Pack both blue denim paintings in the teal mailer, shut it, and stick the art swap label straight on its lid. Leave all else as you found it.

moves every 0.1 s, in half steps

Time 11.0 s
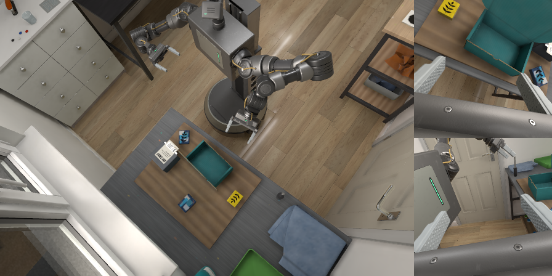C570 R406806466583507444444498417110e342846551 L492811356457573447414484549110e580751410

hold
R499496498501502502500
R497490493503502503500
R493480485507506505500
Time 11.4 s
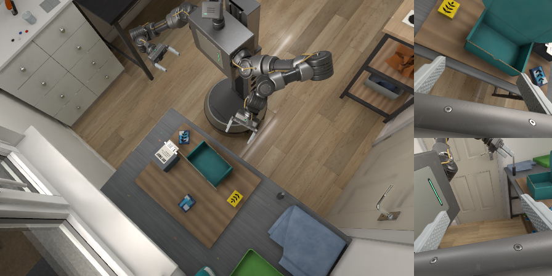C570 R405805465582509443443499418110e341844551 L492811356457573447414484549110e580751410

R491472479510508510500
R486458473514512514500
R481448464517514517500
R477440456521518519500
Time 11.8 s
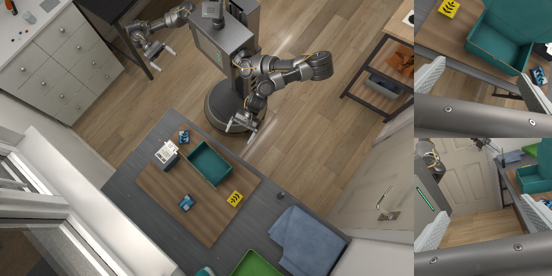C570 R402796459575523438436501423110e336830543 L492811356457573447414484548110e580751410

R475436453522520521500
R475430453523520522500
R475430453523520522500e496340470
R475432456520520522500e510334490
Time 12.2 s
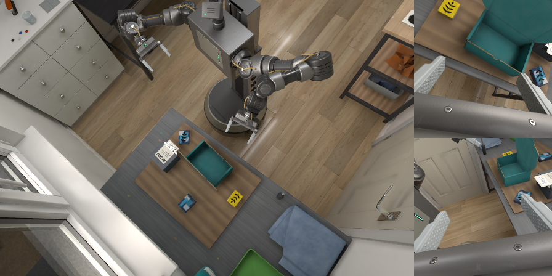C570 R397783449561544434426503433110e333801533 L492812355457573447414484548110e580751410

R476436461520520522500e521338501
R478444466518516519500e530362499
R482454471514514514500e533388499
R485466479512512511500e528418500
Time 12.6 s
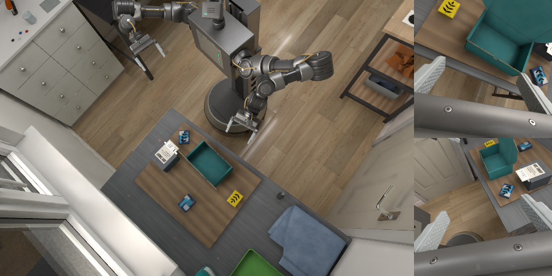C570 R393773443549557434420501441110e338772532 L492812356457573447414484548110e580751410

R490476485506508508500e523442500
R494486492504504505500
hold
hold
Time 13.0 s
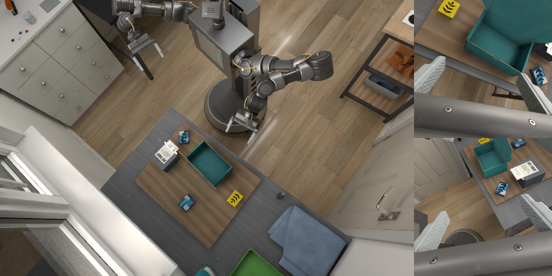C570 R391769441544562435417500444110e341764532 L492811356456573447414484549110e580751410

hold
hold
B500500505
B500500513
B500500523
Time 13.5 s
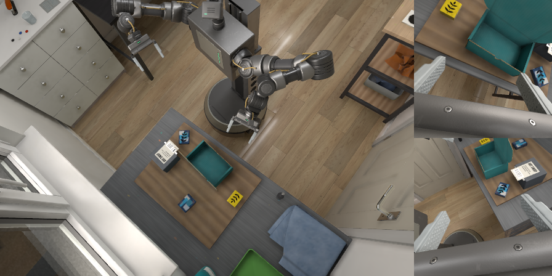C570 R392769440545561436418500442110e341764530 L494811356457573447413484547110e582751412

L503500500 B500500531
R503500497 B500500540
L503500500e499494506 B500500548
L503500500 B500500554
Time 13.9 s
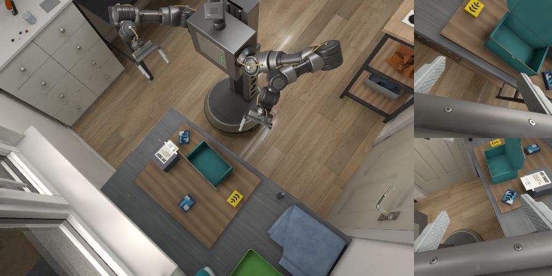C570 R401769430553562441425500433110e340764513 L512811358464573442408484537110e592751425

B500500559
B500500566
B500500571
L503500500 B500500576
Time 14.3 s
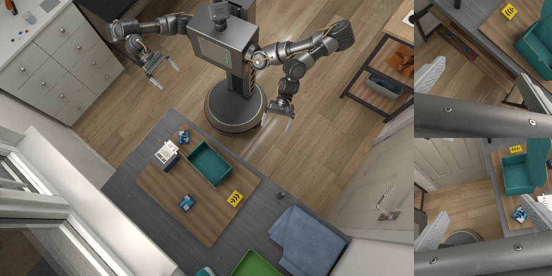C570 R418769415563562453440500420110e341764486 L541811367476573436403484518110e607750448

B500500578
B500500582
B500500582
R500500500 Le494492505 B500500583
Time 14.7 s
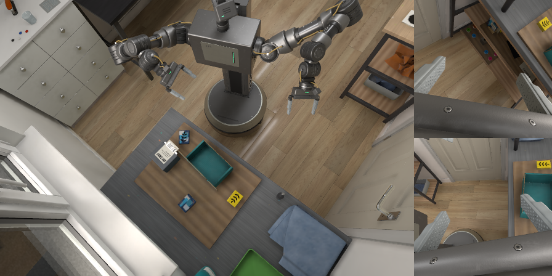C570 R443769403573562469461500408110e351764452 L573811385492573432401484494110e618751480

B500500582
B500500581
B500500578
B500500575
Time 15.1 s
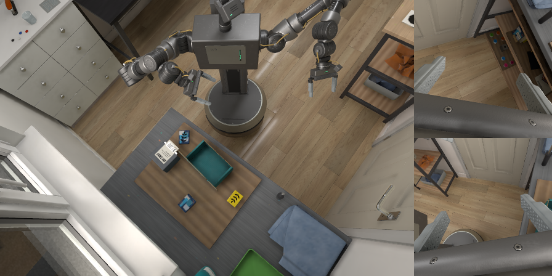C570 R469769396578562488484500401110e369764423 L600811411508573432406484471110e620750514

B500500571
B500500566
B500500559
B500500552
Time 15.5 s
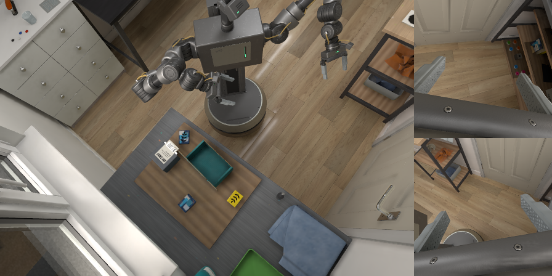C570 R492769396579562503504500400110e388764402 L618811437522573435413484453110e616750541

Le505504496 B500500545
R497498500 L499500498 B500500537
L497500497 B500500529
B500500520
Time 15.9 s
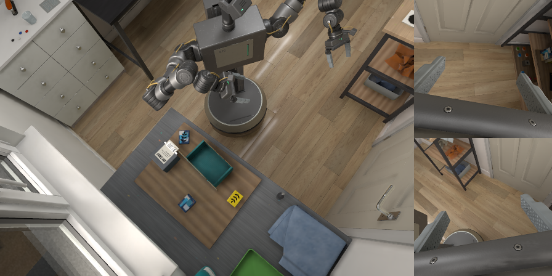C570 R505769398578562513516500401110e401764392 L625812453529573438420484443110e612750556

R497500500 B500500512
R496500498 L497498497e506506498 B502500506
Le506506498 B509500509
B519500519
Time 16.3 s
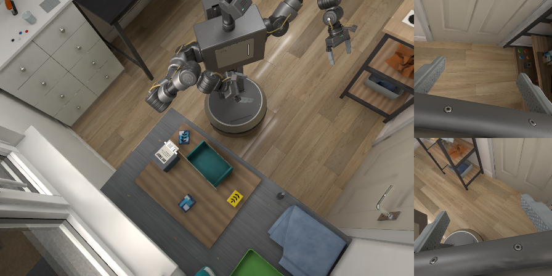C570 R508769399578562514518500402110e405764388 L626811456531573439421484441110e612751559

L503502497 B531501531
R508504494 B542502542
B551502551
Le493492501 B557503556
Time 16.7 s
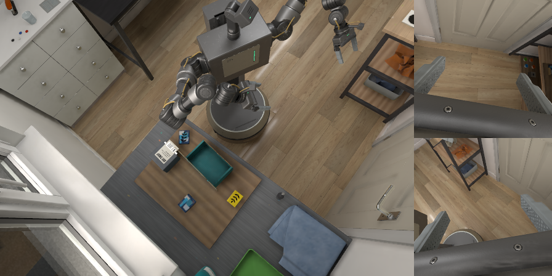C570 R527769386575561524530500405110e426764364 L638811458538573443429484431110e610751558

L503502500 B562503562
B566504566
B566504566
B564504564
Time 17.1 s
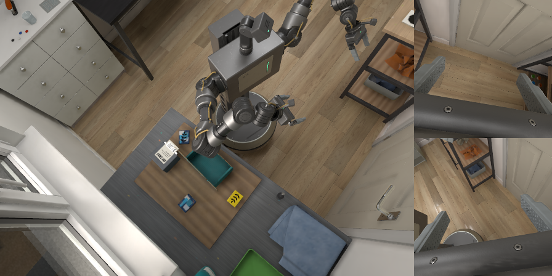C570 R561769371569561538548500412110e466764330 L655811463548573452444484419110e608750556

B560504560
B555503554
B548502546
B538502537
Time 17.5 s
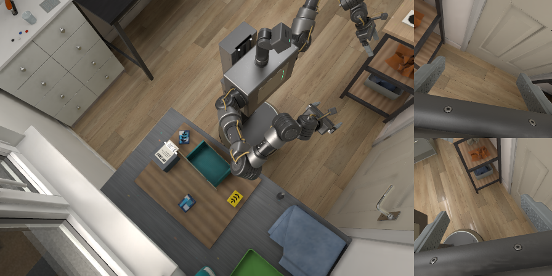C570 R592769363562562549562500422110e504764307 L670812470555573460458484411110e607750554

B526501528
L495496504 B515501515
R491496505 L494496502e511506501 B506501503
B501501494
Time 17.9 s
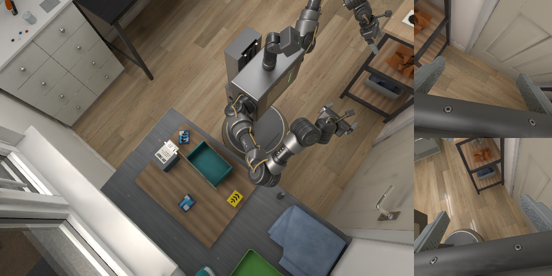C570 R602769362559562552566500425110e518764301 L674812473557573463463484409110e607751553

B501501486
B502501478
R500500497 L502500496 B503501468
R499500496 B504501460
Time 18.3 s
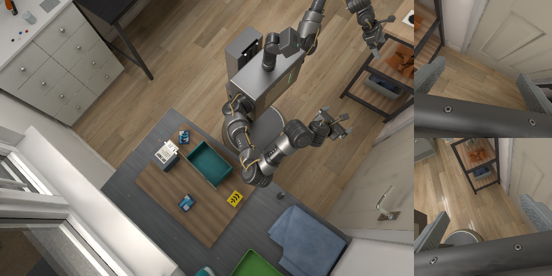C570 R597769357562562548561500421110e509764301 L676812462555573460457484411110e616751547

L497498497 B506500452
B506500445
R499500498 L500500497 B507500438
B507500434
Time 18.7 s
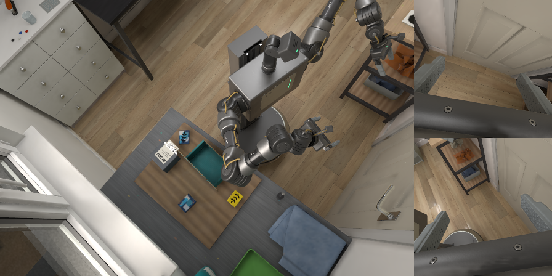C570 R586769346568562539550500413110e488764303 L678811439549573453445484418110e633751529

L499500498 B508500428
R497500500 B508500423
B509500420
B509500417
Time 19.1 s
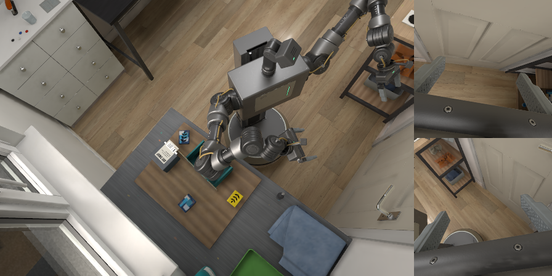C570 R562769331576562522527500404110e460764312 L675811398536573442427484434110e651751500

B510500416
L500500500 B510500414
B509500415
B509500416
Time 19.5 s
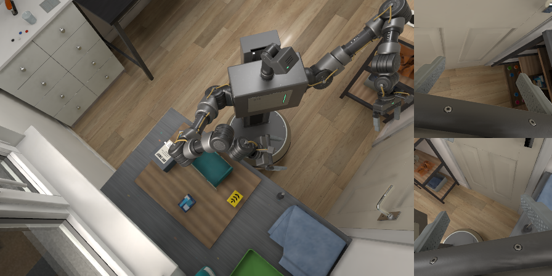C570 R539769322579562505506500400110e432765328 L664812364523573436414484451110e664751463

B509500418
B509500422
B509500426
B508500431
